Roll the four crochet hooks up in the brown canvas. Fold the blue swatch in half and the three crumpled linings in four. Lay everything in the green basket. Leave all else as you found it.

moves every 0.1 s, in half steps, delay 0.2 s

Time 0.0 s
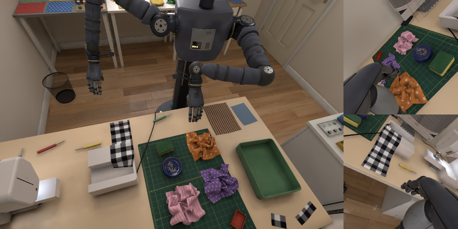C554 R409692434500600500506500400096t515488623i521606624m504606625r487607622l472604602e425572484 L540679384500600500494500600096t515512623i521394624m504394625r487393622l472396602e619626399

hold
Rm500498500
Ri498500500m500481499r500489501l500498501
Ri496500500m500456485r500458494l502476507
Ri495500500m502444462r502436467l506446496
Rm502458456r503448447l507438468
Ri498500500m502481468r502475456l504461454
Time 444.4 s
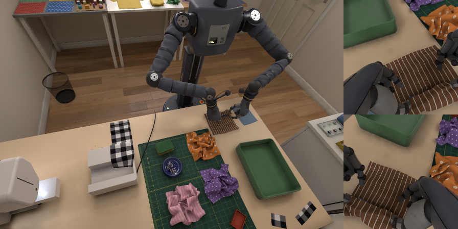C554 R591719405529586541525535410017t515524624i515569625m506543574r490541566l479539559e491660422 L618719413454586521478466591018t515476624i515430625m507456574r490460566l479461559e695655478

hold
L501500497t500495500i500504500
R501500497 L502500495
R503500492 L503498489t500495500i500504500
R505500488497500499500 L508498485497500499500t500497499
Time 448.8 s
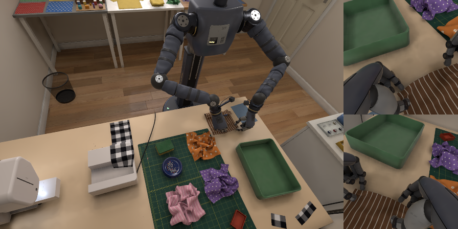C554 R598720387534590526527518405017t515524624i515569625m506543574r490541566l479539559e498661419 L627728393457589513477475594008t515470624i515437625m507457575r490460566l479461560e689656472

L499500498t500495500i500504500
Lt500496500i500504500
Lt500496500i500504500
Lt499495500i500505500
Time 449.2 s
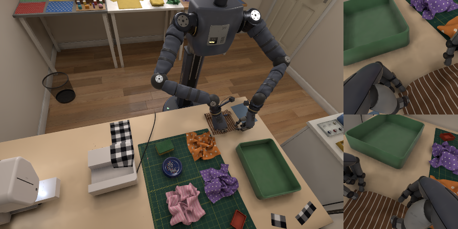C554 R598720387533590526527518405017t515524624i515569625m506543574r490541566l479539559e498661419 L627728393457589513477475594000t515463624i516442625m506457575r490460566l479461560e689656472

Li501505500
Lt500495500i501505500
Lt500493500i501506499
Lt500493499i501507498
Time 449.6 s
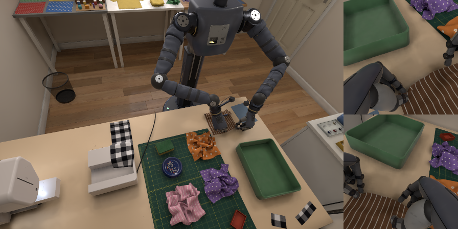C554 R598720387533590526527518405017t515524624i515569625m506543574r490541566l479539559e498661419 L627728393457589513477475594000t515461625i516445626m506457575r490460566l479461560e689656472

Li500505499
Lt501489496i502512496m500500499r500500499l500500499
Lt502485495i503516494m500500497r500500497l500500497
Lt502482494i503517494l501500497
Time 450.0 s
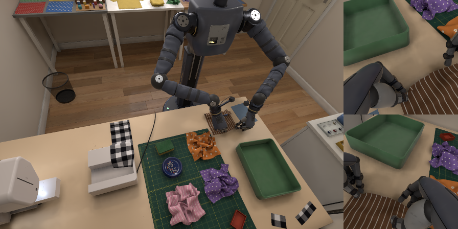C554 R598720387534590526526518405017t515524624i515569625m506543574r490541566l479539559e498661419 L627728393457589513477475594000t514460626i516446626m506457574r490460566l479461560e689656472

Lm500500497r500500497
Lm500500497r500500497l501499498
Lm500500497l500500498
Lm500500497r500500497l500500498
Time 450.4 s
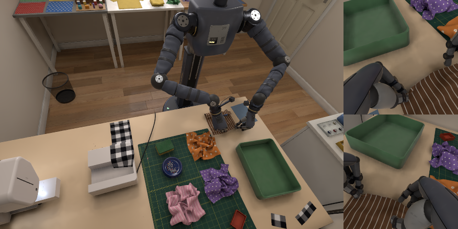C554 R598720387534590526527518405017t515524624i515569625m506543574r490541566l479539559e498661419 L627728393457589513477475594000t515461626i517448626m506456571r490460562l479461556e689656472

L502500499m500500497r500500497l500500498
Lm500500497l500499498
L501500497m500500497r500499497l500499498
Lm500500497l500499498
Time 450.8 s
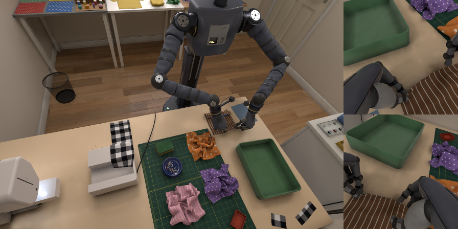C554 R598720387534590526527518405017t515524624i515569625m506543574r490541566l479539559e498661419 L627728393457589513477475594000t515461626i517448626m507456567r490460559l479460554e689656472

L499500498
Lm500499498r499499499l500499499
Ll500499499
L501500497m500499499r499499499
Lr500498499
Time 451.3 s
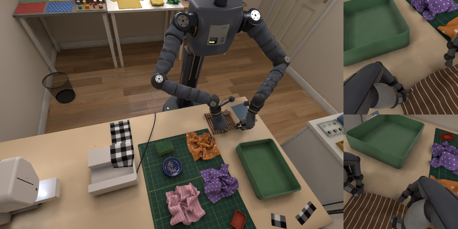C554 R598720387534590526527518405017t515524624i515569625m506543574r490541566l479539559e498661419 L627728392457589513477475594000t515461626i517448626m507456563r490459557l478459551e689656472

hold
hold
hold
hold
hold
